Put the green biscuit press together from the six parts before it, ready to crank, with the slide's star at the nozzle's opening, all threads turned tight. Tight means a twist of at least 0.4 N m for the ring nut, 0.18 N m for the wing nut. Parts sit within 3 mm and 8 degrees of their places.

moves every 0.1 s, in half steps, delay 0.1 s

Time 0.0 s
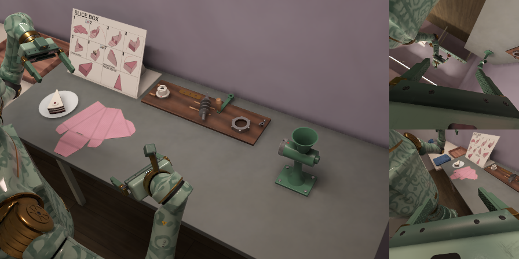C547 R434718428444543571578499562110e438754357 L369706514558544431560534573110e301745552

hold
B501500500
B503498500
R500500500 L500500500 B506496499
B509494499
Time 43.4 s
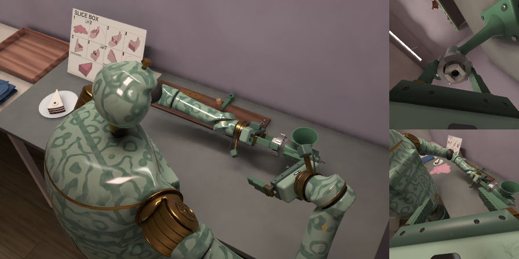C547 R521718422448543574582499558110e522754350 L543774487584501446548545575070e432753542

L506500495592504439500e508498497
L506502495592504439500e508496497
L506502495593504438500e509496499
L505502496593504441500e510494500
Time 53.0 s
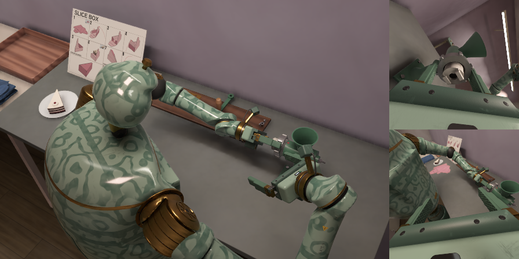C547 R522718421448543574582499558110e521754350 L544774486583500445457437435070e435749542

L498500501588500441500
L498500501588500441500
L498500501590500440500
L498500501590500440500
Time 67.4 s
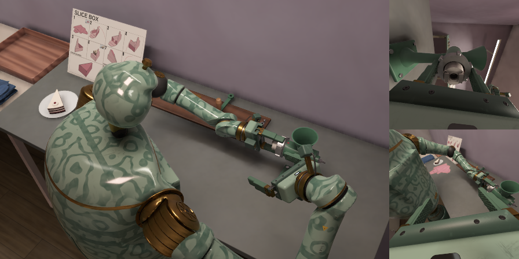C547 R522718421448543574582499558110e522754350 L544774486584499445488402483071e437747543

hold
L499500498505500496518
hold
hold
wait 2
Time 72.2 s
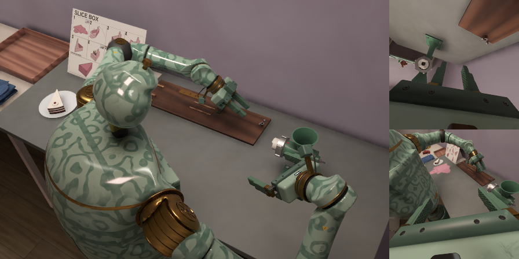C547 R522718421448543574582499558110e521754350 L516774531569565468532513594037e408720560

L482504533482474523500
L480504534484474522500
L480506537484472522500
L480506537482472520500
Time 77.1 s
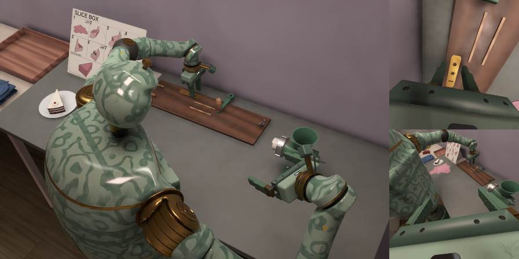C547 R522718421448543574582499558110e521754350 L470805596500600500445500416037e414720559

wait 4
L494508499502496499500
L492518499502494499500
L493520500
L498516501
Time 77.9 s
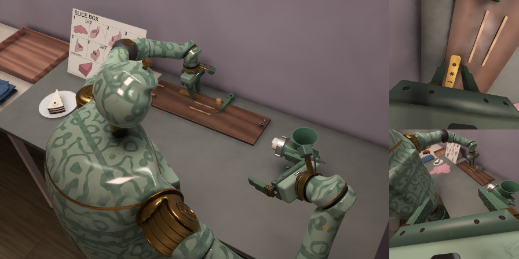C547 R521718421448543574582499558110e521754350 L469808595501600500447501415037e413722559

L500510500
L500506500
hold
hold
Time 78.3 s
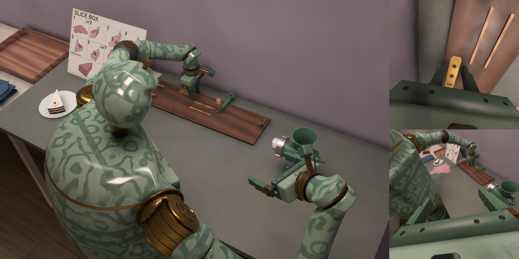C547 R521718421448543574582499558110e521754350 L469810596501600501447501415037e414723559

hold
hold
L500500500
hold
hold
L500500500500500500463
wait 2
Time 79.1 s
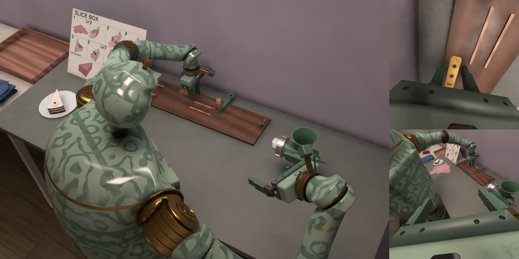C547 R521718421448543574582499558110e521754350 L469810596501600500447501415023e414723559

L499500498
hold
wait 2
L500484500
L500470497497498500500
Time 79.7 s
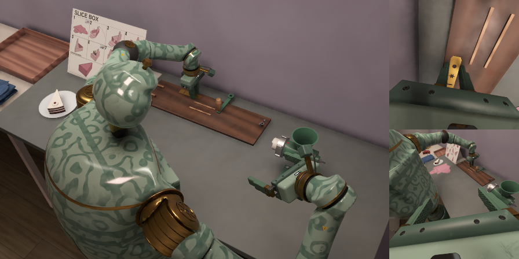C547 R522718421448543574582499558110e521754350 L469810596501600500447501415023e414722559

L505460486491490494500
L510460473483482487500
L518460463479478485500
L521462458477476485500
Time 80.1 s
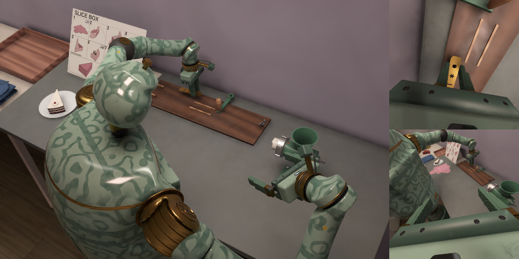C547 R522718421448543574582499558110e521754350 L470801592507599493455497411023e409719560

L527462451476476483500
L529462445474476484500
L533462439475476486500
L535462435475476486500
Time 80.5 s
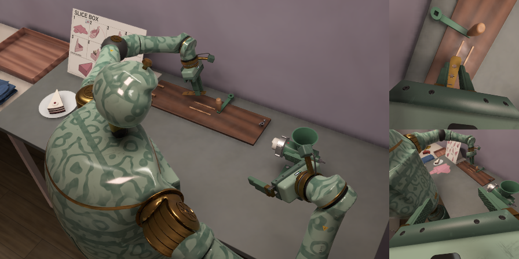C547 R521718421448543574582499558110e521754350 L476793581521595477471484406023e403718560

L540462432473478487500
L544464431472478485500
L549466431472476485500
L550468429472476488500e497500500
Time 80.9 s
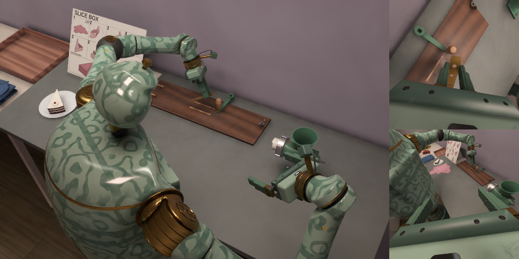C547 R522718421448543574582499558110e521754350 L485786566535586464485468407023e400718560

L553470427472478488500e506502501
L556472428472480488500
L559476431472480488500
L560478432470478489500
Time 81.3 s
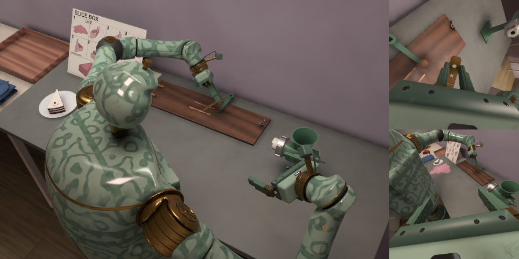C547 R522718421448543574582499558110e522754350 L497779551549574454496450414023e402720560

L561480434469478488500
L564484434469480488500
L563488440470482489500
L564490444470482489500
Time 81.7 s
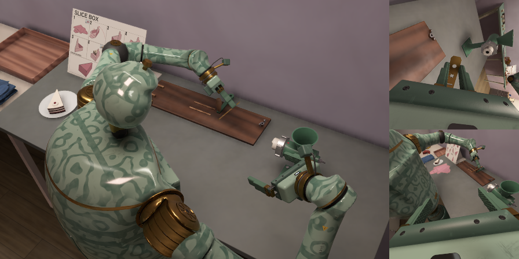C547 R521718421448543574582499558110e522754350 L510776536561559447504431428023e407725560

L563494447467482489500
L562496453467482489500
L560498457469484491500
L558500461469486491500
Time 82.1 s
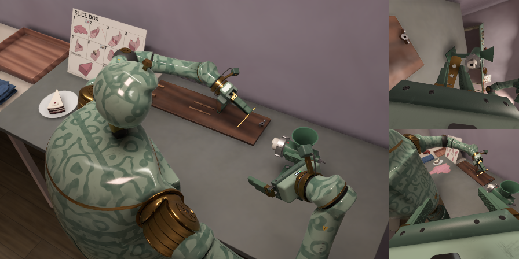C547 R522718421448543574582499558110e522754350 L524774525572541444506415447023e415734557

L555502463466486490500
L551502468466486490500
L547502473466488490500
L542504477467488489500
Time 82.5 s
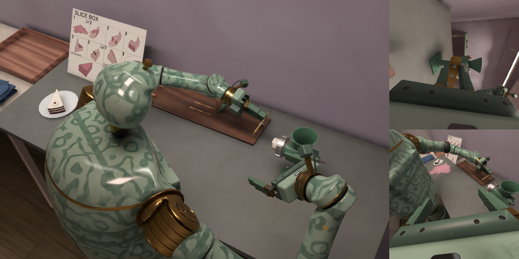C547 R522718421448543574582499558110e522754350 L536774518579521443504404471023e422746550

L538504480467490489500
L531502485471492491500
L527500486481494494500
L521500488490498497500
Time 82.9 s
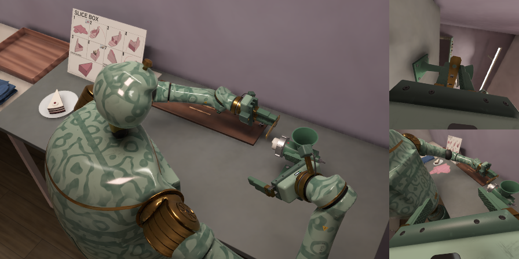C547 R522718421448543574582499558110e522754350 L544774514583503445498400493023e427756542

L511500492
hold
L499500498
hold
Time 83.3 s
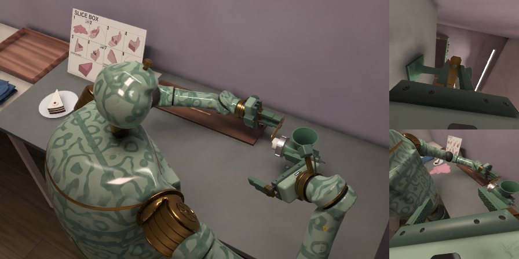C547 R522718421448543574582499558110e522754350 L546774513584500445498400496023e429757541

hold
hold
L506498495497498500500
L516496491496498501500
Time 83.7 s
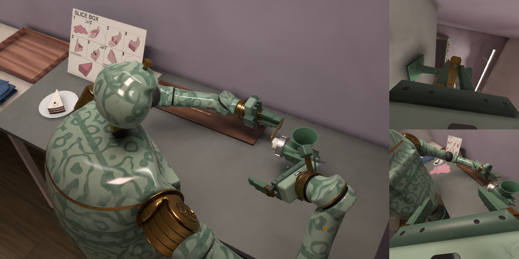C547 R522718421448543574582499558110e522754350 L546774512584500445498400496023e429757540

L519496489496498501500
L516496488
L507500490498500501500
L501500492
